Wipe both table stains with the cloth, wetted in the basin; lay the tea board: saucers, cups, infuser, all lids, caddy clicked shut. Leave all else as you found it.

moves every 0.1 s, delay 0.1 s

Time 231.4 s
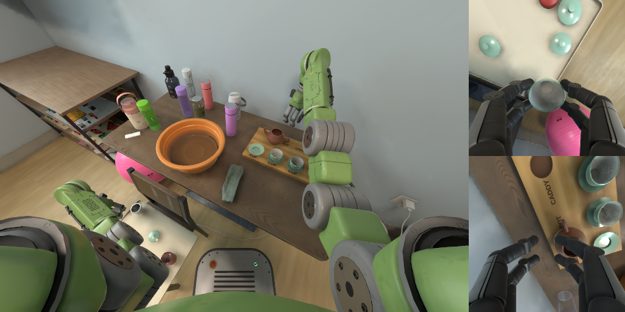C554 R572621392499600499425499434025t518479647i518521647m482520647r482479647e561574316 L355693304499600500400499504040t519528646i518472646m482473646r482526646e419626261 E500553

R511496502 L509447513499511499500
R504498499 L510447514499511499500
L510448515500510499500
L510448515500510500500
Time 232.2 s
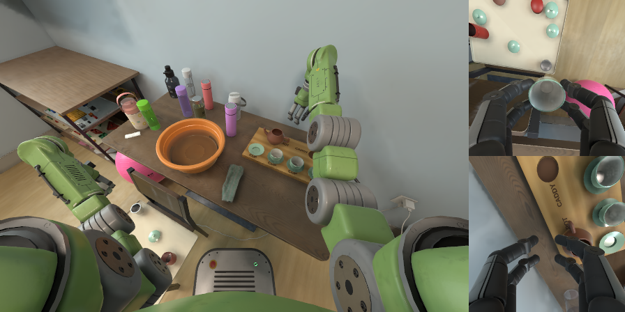C554 R575620393500600500423500436025t518479647i518521647m482520647r482479647e564571317 L364646319500600500407500537040t519528646i518472646m482473646r482526646e419604269 E500553

L516458529500510500500
L519463534500510500500
L524469537500511500500
L528473538501511500500
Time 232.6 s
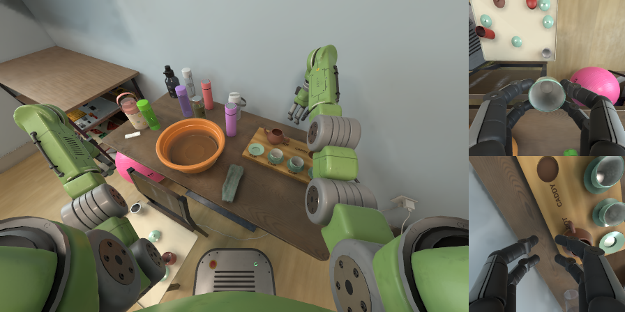C554 R575620393500600500423500436025t518479647i518521647m482520647r482479647e564571317 L372630334500600499414500551040t519528646i518472646m482473646r482526646e420591278 E500553

L531476537501510499500
L533478536500510500500
L534479536500510500500
L535479536501510500500
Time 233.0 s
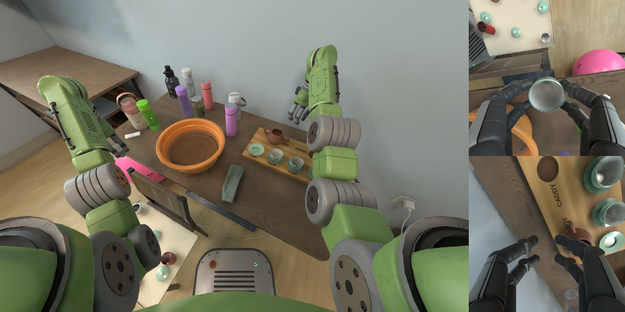C554 R575620393500600500423500436025t518479647i518521647m482520647r482479647e564571317 L384622348500600499422500562040t519528646i518472646m482473646r482526646e422585285 E500553

L536481535501510500500
L537482535501510500500
L539482532501510500500
L542484529501510500500
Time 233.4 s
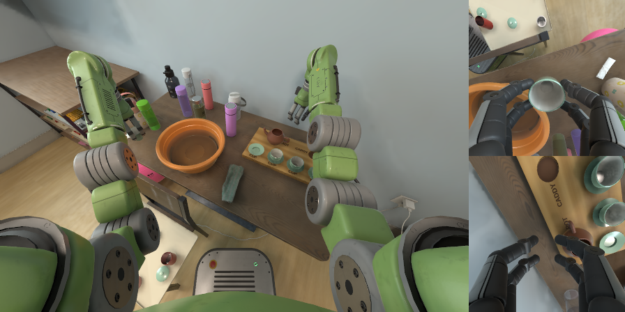C554 R575620393500600500423500436025t518479647i518521647m482520647r482479647e564571317 L400614364500600499432500573040t519528646i518472646m482473646r482526646e427577296 E500553

L545486526501511499500
L548489521501511499500
L550492516501510500500
L552494511501510500500
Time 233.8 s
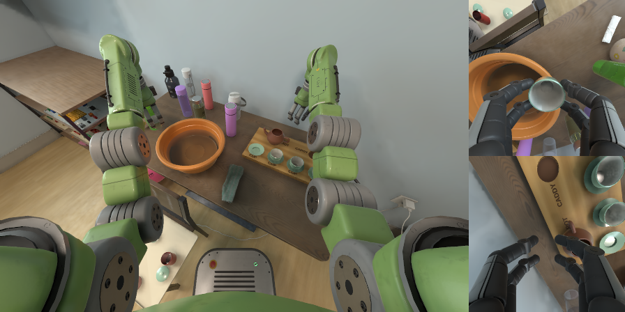C554 R575620392500600500423500436025t518479647i518521647m482520647r482479647e564571317 L420609376500600500445500583040t519528646i518472646m482473646r482526646e436571304 E500553

L554497506500510500500
L554499502500510500500
L553501498500510499500
L552503494500510499500
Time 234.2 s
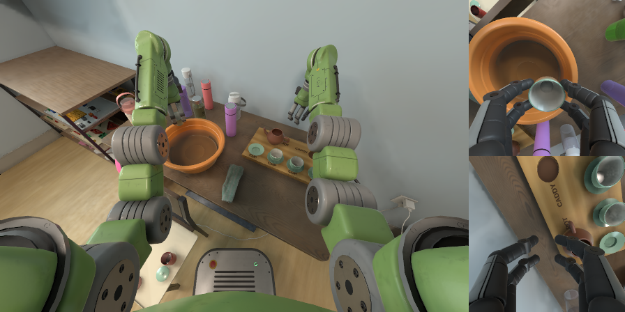C554 R575620392500600500423500436025t518479647i518521647m482520647r482479647e564571317 L446608379500600500460500592040t519528646i518472646m482473646r482526646e449571305 E500553

L553505492500510500500
L554505492501510500500
L553505492500510499500
L552505492500509499500
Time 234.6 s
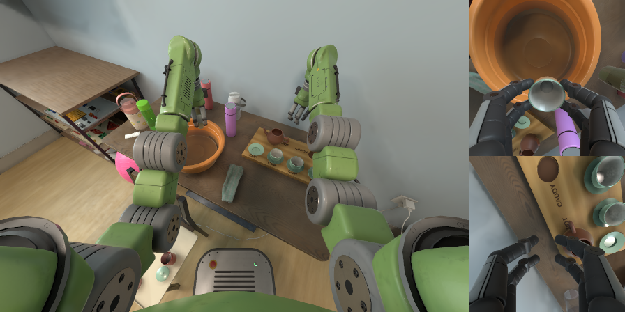C554 R575620393500600500423500436025t518479647i518521647m482520647r482479647e564571317 L469611376500600500475500597040t519528646i518472646m482473646r482526646e461574303 E500553

L552505492500506499500
L552507492
L552507492e526505501
L553508491e527503500
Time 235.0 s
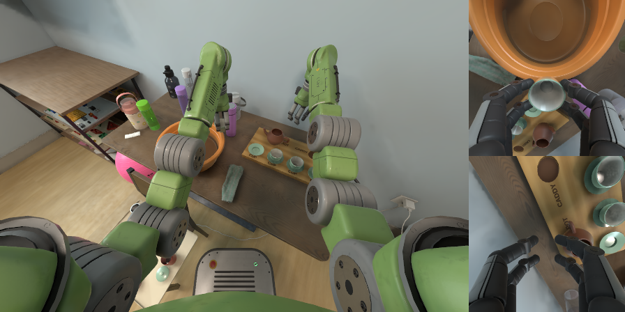C554 R575620393500600500423500436025t518479647i518521647m482520647r482479647e563571317 L493614373500600500480500598040t519528646i518472646m482473646r482526646e472576303 E500553

L552509491500501500500
L551510491500503500500
L550513492501506499500
L545516492501508499500
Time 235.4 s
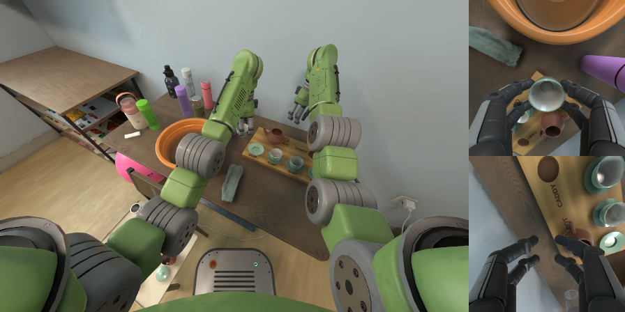C554 R575620393499600500423500436025t518479647i518521647m482520647r482479647e563571317 L513618371499600499483500599040t519528646i518472646m482473646r482526646e481577303 E500553

L526511494501506499500
L507503497
hold
hold
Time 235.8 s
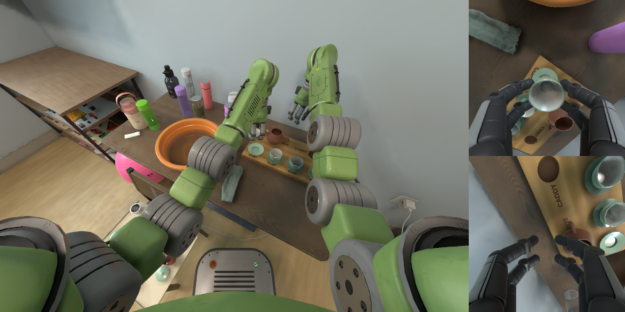C554 R575620393499600500423500436025t518479647i518521647m482520647r482479647e563571317 L523622369500600500490500599040t519528646i518472646m482473646r482526646e487580303 E500553

hold
L499499499
R499499498
R498499498
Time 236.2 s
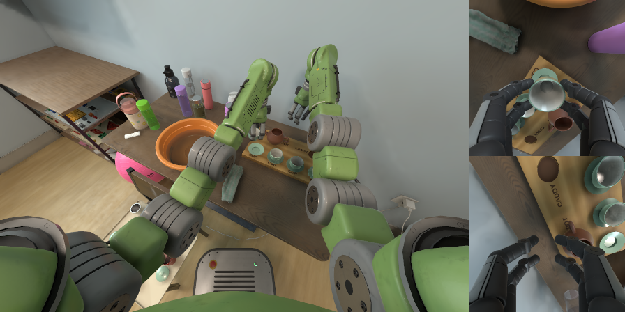C554 R575620393499600500423500436025t518479647i518521647m482520647r482479647e563571317 L523622369500600500490500599040t519528646i518472646m482473646r482526646e487580303 E500553

hold
hold
hold
L508516497500502500500
L517531496500503500500t499491498i501512497m501512497r501488497
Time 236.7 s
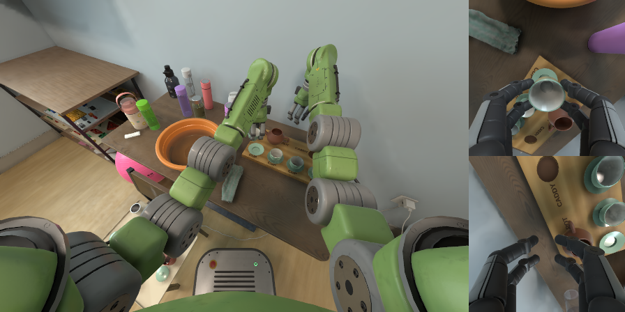C554 R575620393499600500423500436025t518479647i518521647m482520647r482479647e563571317 L523622369500600500490500599040t519528646i518472646m482473646r482526646e487580303 E500553

L513534496i501512497m501512497r501488497
L504526498i501512497m501512497r501488497
L499515498i501512497m501512497r501488497
Li501512497m501512497r501488497
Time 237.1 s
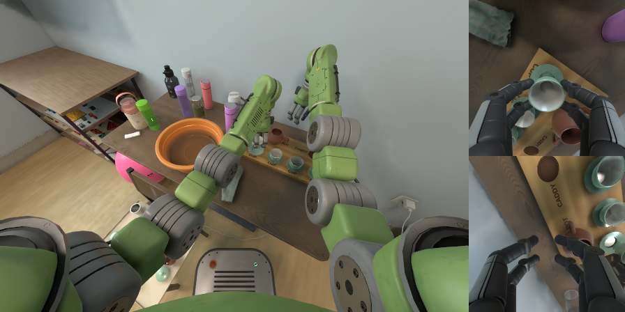C554 R575620393499600500423500436025t518479647i518521647m482520647r482479647e563571317 L528636369500600500492500600040t518528646i518472646m482473646r482526646e489589303 E500553

Li501512497m501512497r501488497
Li501512497m501512497r501488497
L499499499i501512497m501512497r501488497
Li501512497m501512497r501488497
L498503499
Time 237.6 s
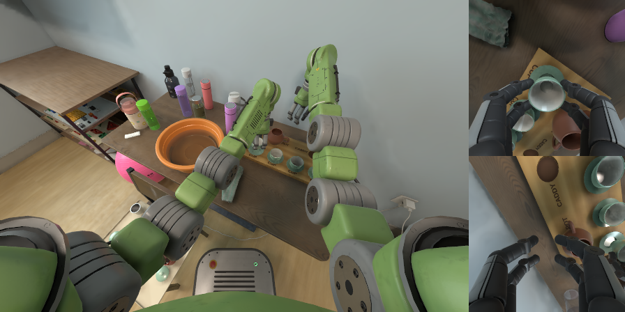C554 R575620393499600500423500436025t518479647i518521647m482520647r482479647e563571317 L528636369500600500492500600040t518528646i518472646m482473646r482526646e490589303 E500553

L498510499499501500500
L498514499
L498512499
L499508498t500495499i501506499m501506499r501494499
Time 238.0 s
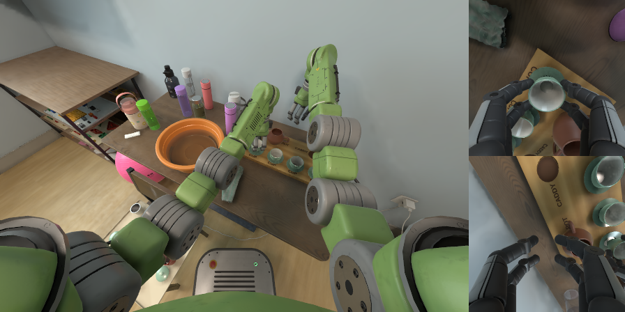C554 R575620393499600500423500436025t518479647i518521647m482520647r482479647e563571317 L528641369500600499493501600040t518528646i518472646m482473646r482526646e489591303 E500553

L499503498t500500499i500501500m500501500r500499500
Lt500501500i500499500m500499500r500501500
Lt500502500i500499500m500499500r500502500
Lt500502500i500498500m500498500r500502500
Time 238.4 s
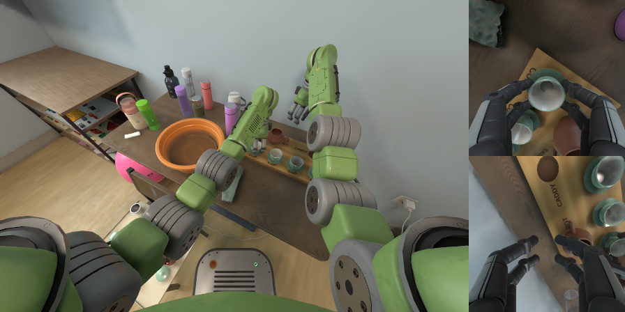C554 R575620393499600500423500436025t518479647i518521647m482520647r482479647e563571317 L528643369500600499493501600044t518530646i518470647m482471646r482528646e489592303 E500553

Lt500503500i500497500m500497500r500503500
Lt500503500i500496500m500496500r500504500
hold
Lr500503500
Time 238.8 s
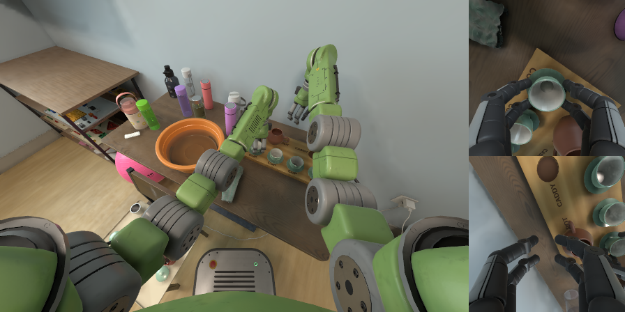C554 R575620393499600500423500436025t518479647i518521647m482520647r482479647e563571317 L528643369500600499493501600049t518533646i518468647m482469646r482531646e489592303 E500553

Lm500498500
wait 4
L497499498
hold
hold
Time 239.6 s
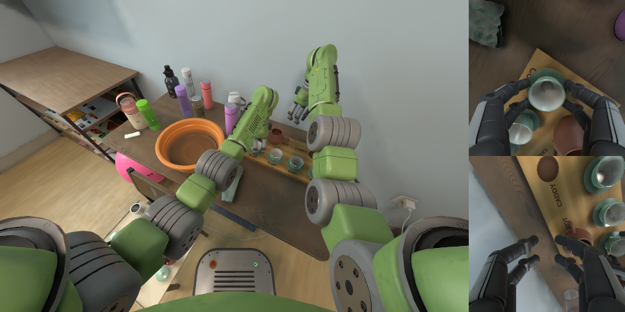C554 R575620393499600500423500436025t518479647i518521647m482520647r482479647e563571317 L527643369500600499493501600052t518534646i518466647m482466646r482533646e489592302 E500553

hold
L499488499
L497475499
L490465500500498500500
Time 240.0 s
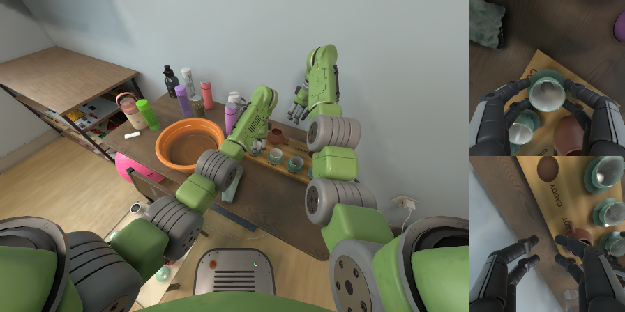C554 R575620393499600500423500436025t518479647i518521647m482520647r482479647e563571317 L527639369500600499493501600052t518534646i518466647m482466646r482533646e489590303 E500553

L479461501500495500500
L466463503500493500500
L455470504500491500500
L450476505500493500500
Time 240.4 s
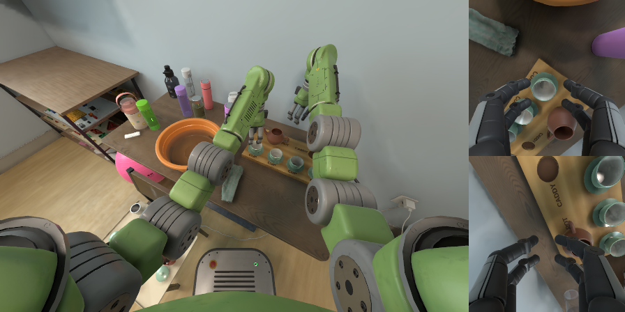C554 R575620393499600500423500436025t518479647i518521647m482520647r482479647e563571317 L519625370500600500487500599052t518534646i518466647m482466646r482533646e485584303 E500553

L448480505499496500500
L445484504
L444488503
L445491502500499501500
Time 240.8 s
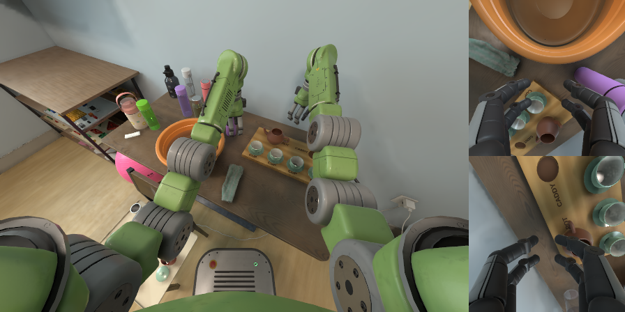C554 R575620393499600500423500436025t518479647i518521647m482520647r482479647e563571317 L497616372501600500479500598052t518534646i518466647m482466646r482533646e473579302 E500553

L445492501500498501500
Re500501502 L444494500500494501500e474490497
L444496499500491500500
L444498499499490500500
